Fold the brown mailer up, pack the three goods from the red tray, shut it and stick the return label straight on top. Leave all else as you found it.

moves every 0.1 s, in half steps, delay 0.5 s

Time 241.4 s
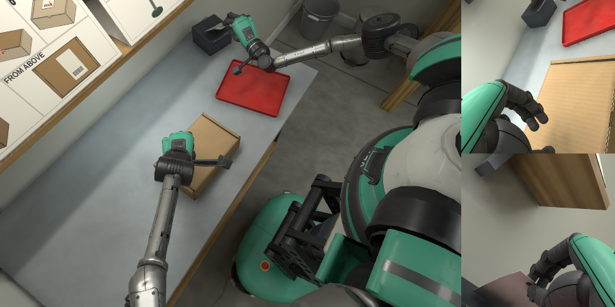C564 R505666460456546577468412535000t515543623i523554625m506553624r490542556l478542551e608626403 L478669330500600508509508401025t515476624i523435625m506437625r490460566l478461560e485588226

R509478493e511484505 L477492499502528501500t500495500i500506500m500505500
R503488497 L488496502502514501500t500495500i500505500
L498500499500504500500t500495500
R501500498t501511496r500501500 Lt500495500
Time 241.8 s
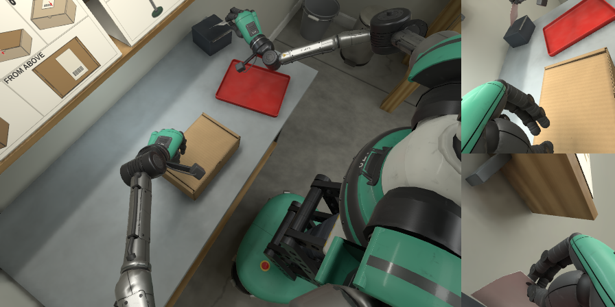C564 R507660458456546577468412535000t515543623i523554625m506553624r490542556l478542551e613623405 L471667330502600509483509402013t515470625i523441626m506443626r490460566l478461560e485594226

Lt500496500
Lt500495498i499503499m500503499r500500499l501500499
Lt501490496i499506498m500505497r500500497l501500497
L502498501i499505498
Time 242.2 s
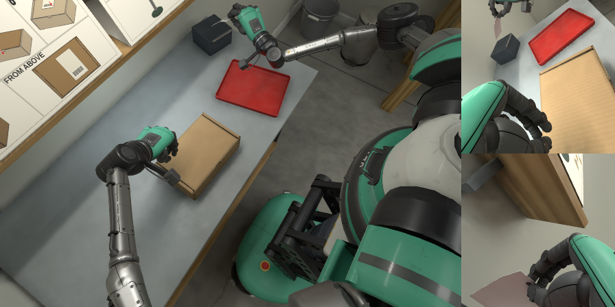C564 R509655456456546577468412535000t515543623i523554625m506553624r490542556l478542551e616620406 L466666330504599510464511407000t515463625i524448626m506449626r490460566l478461560e484598229

R502498501 Lt500497499i500502499m500501499r500500497l501500497
Lr500500497l500500498
Ll500500498
Lr500499498l500499499
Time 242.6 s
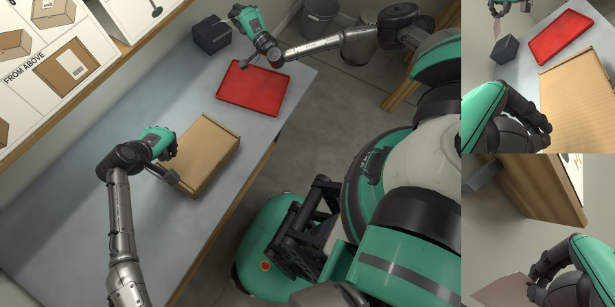C564 R509655456456546577468412535000t515542623i523553625m506553624r490543556l478542551e616620406 L466666330504599510464510407000t515459625i524449626m506449626r490460566l479461560e484598229

R500500494 Ll500499499
R499500471
R497498449500498500500
R498498438500496500500
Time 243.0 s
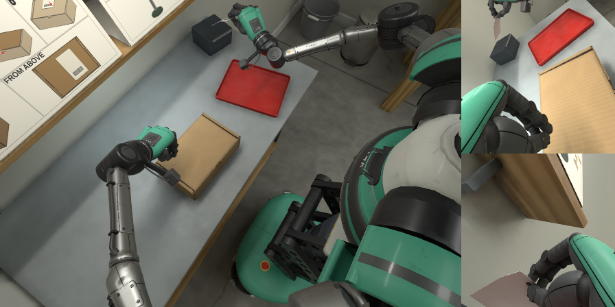C564 R509655456456546577468412535000t515542623i523553625m506553624r490543556l478542551e616620406 L467666330504599510464510407000t515459624i524450625m507450625r490460562l479461556e484598229

R498498436502496501500
R498498436500496500500
R496500436500496500500e496504500
R496500436500496500500
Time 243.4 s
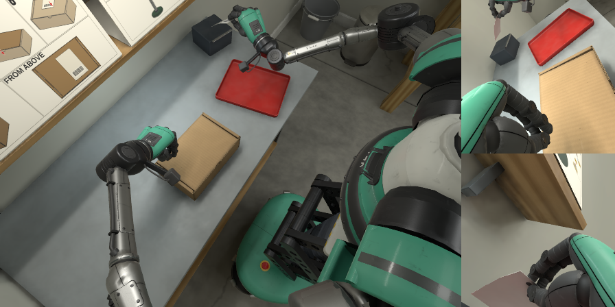C564 R509655452455546577468412535000t515542623i523553625m506553624r490543556l478542551e617621406 L467666330504599510464510407000t515459624i524450625m507450625r491459560l479460555e484598229

R496498436500496500500
R498496436500496500500
R498498436500496500500
R498500436499496502500
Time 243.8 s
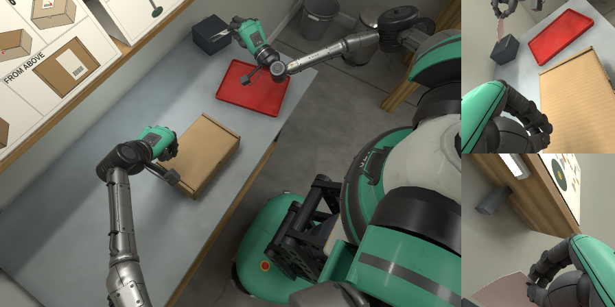C564 R508655438453546575467412533000t515542623i523553625m506553624r490543556l478542551e617622405 L467666330504599510464510407000t515459624i524450625m507450625r491459560l479460555e484598229

R496498438500496500500
R498500438500496500500e483510493
R498500436500496500500e482510492
R498498436500496500500e482514492
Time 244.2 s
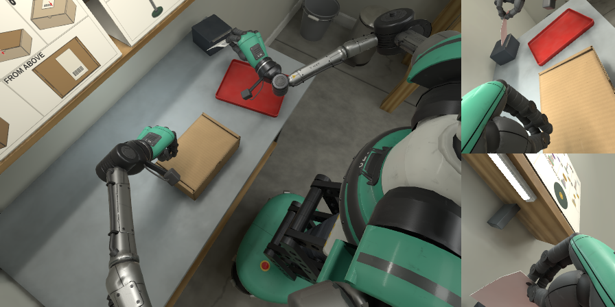C564 R508655425451546574466412532000t515542623i523553625m506553624r490543556l478542551e616624405 L466666330504599510464510407000t515459624i524450625m507450625r491459560l479460555e484598229

R496500436500496500500e480518490
R496498438500496500500
R496496436500496500500
R498500436
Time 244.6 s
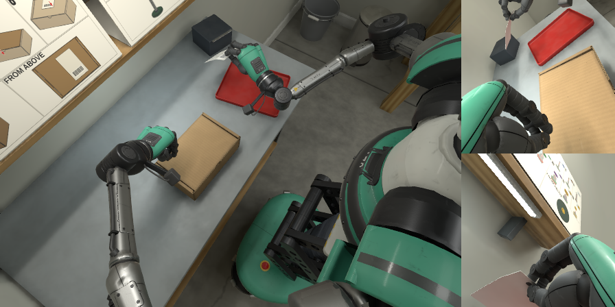C564 R507655411449546572465412531000t515542623i523553625m506553624r490543556l478542551e614627403 L466666330504599510464510407000t515459624i524450625m507450625r491459560l479460555e484598229

R498500436500496500500
R498498436500496500500
R498498438500496500500e470516483
R496498438500496500500
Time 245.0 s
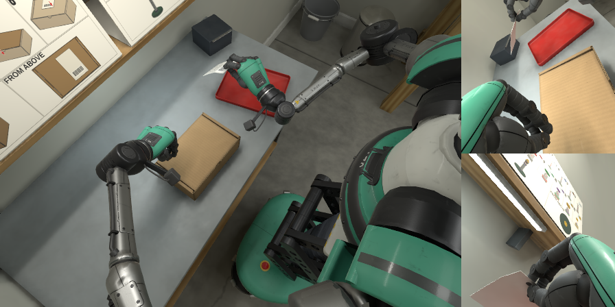C564 R506655397447546571464412530000t515542623i523553625m506553624r490543556l478542551e609630401 L466666330504599510464510407000t515459624i524450625m507450625r491459560l479460555e484598229

R496498438500496500500
R496500436500496500500
R496502438500496500500
R494500437500496500500
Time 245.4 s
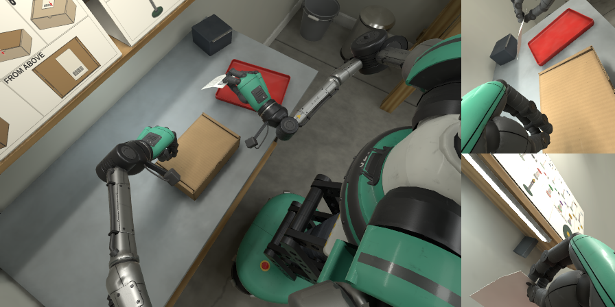C564 R505655384445546569463412529000t515542623i523553625m506553624r490543556l478542551e605635398 L467666330504599510464510407000t515459624i524450625m507450625r491459560l479460555e484598229

R490502435500496500500
R477508430e468536448
R460516425e467548428
R448522426e464546420
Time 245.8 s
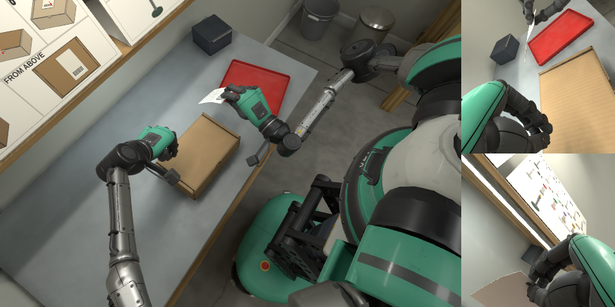C564 R504655370443546568462412528000t515542623i523553625m506553624r490543556l478542551e599639393 L467666330504599510464510407000t515459624i524450625m507450625r491459560l479460555e484598229

R446528436 L501500503
R467536460 L504504526
R492546484 L510510550
R509548495498498499500 L514514564e493502553
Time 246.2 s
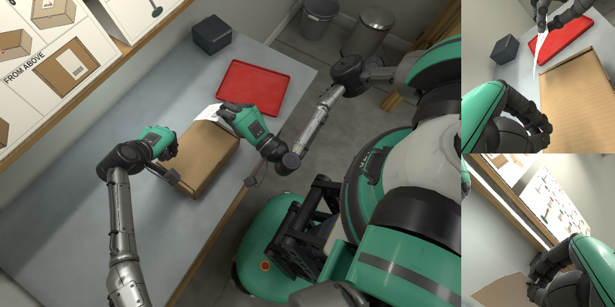C564 R500656355441546567462412527000t515542623i523553625m506553624r490543556l478542551e592645385 L467666330504599510464510407000t515459624i524450625m507450625r491459560l479460555e484598229

R513542495496498498500 L514514564500498500500e495500554
R515536491495498496500 L518516560
R515534489494500493500 L523520553
R513532490494500489500 L529526549
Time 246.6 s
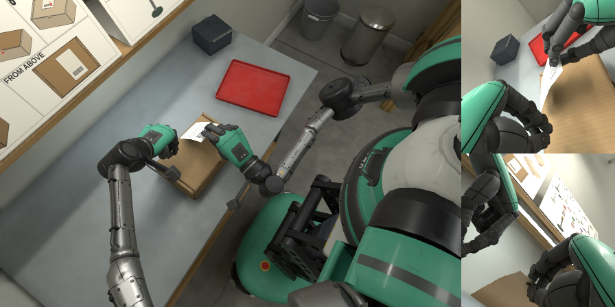C564 R491663344441546567462412527000t515542623i523553625m506553624r490543556l478542551e585653370 L467666333504599510464510407000t515459624i524450625m507450625r491459560l479460555e484598231

R510526491492500488500 L532526544
R508516497 L522516526
L510506508
hold
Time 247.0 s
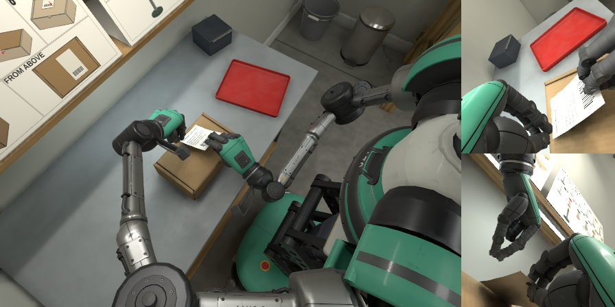C564 R494672343442548565460413529000t515542623i523553625m506553624r490543556l478542551e587655368 L471670346504599509465510407000t515459624i524450625m507450625r491459560l479460555e482599243

Rt500511496i499493498
hold
hold
R499494497500498500500
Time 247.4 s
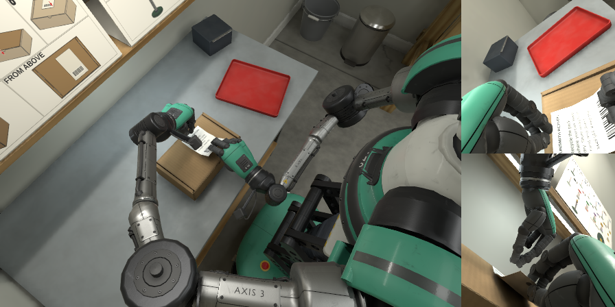C564 R496677341445555563455417532000t515542623i523553625m506553624r490543556l478542551e589657366 L476674354504599509465510407000t515459624i524450625m507450625r491459560l479460555e483602251

R498488495500496500500
R498490495500494500500
R498496495500494500500
R498504495
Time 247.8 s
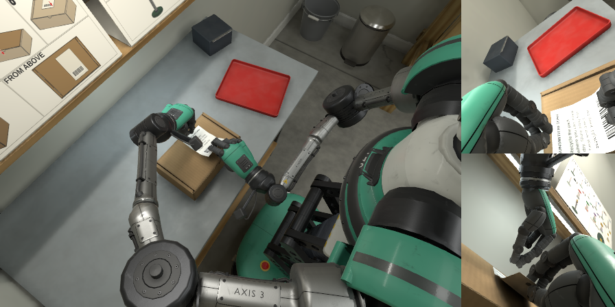C564 R496677341445555563455417532000t515542623i524553625m506553624r490543556l478542551e589657366 L476674353504599510465510407000t515459624i524450625m507450625r491459560l479460555e483602251

R499510497500498500500
hold
hold
hold
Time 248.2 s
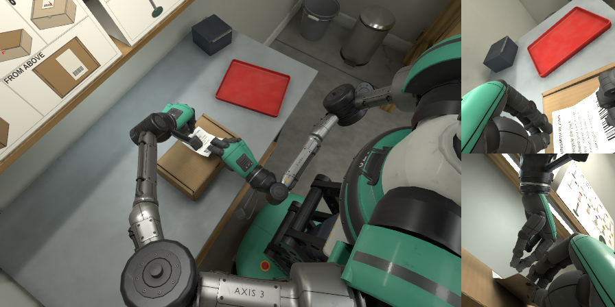C564 R495676341443555561454417531000t515542623i524553625m506552624r490543556l478542551e589656367 L476674353504599510465510407000t515459624i524450625m507450625r491459560l479460555e483602251

L512520512500502500500
L524540521500504500500e506516528
L519544517500504500500
Rt501509497i499495498m499495498 L508534508
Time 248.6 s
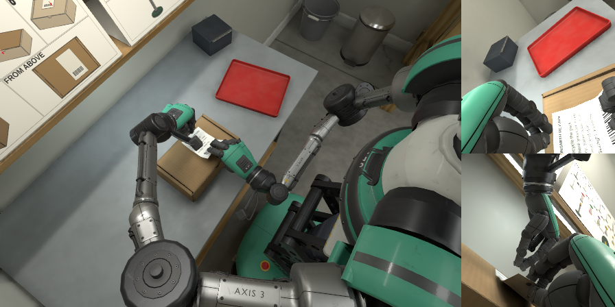C564 R495677340442555561453417530000t514542623i524553625m506552624r490543556l478542551e589656367 L476674353504599510465511407000t515459624i524450625m507450625r491459560l479460555e483602251

Rt500503499i500498499m500498499 L502522501
Rt500499500i500501500m500501500 L502518496t500494498i499503499m499503499r499500500l500500501
Rt500499500i500502500 Lt501489496i498506498m499506497r499499500l501500500
Rt500498500i500502500m500502500 Lt501485494i497508497m499508496r500499498l500499498
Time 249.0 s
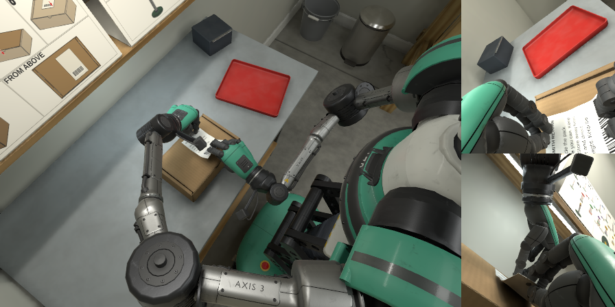C564 R495677340442555561453417530000t514542623i524553625m506552624r490543556l478542551e589656367 L479680356504599510463510408000t515459624i524450625m507450625r491459560l479460555e483604253

Rt500498500i500503500m500503500
Rt500494500i500506500m500506500r500499501l500499501 Lr500499497
Rt501488500i500509500m500509500r500498504l501498504 Ll500500498
Rt501487500r500499503l500499503 Lr500499498
